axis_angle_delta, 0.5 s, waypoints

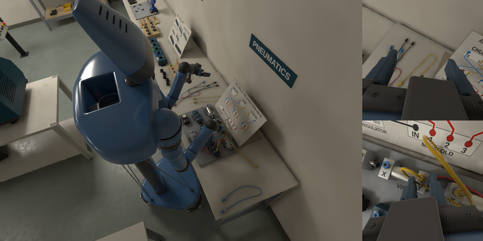R 488 31 871, 49 29 -82, 50 -87 0, 26. L 504 371 1138, 72 26 -64, 34 -94 0, 94. Base. Camera 58 -660 2134, 12 56 -82, 94 -34 -10

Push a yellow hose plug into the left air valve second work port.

right position: -2.7 -1.6 11.3
left position: 0.0 0.0 0.0
base: 0.0 0.0 0.0
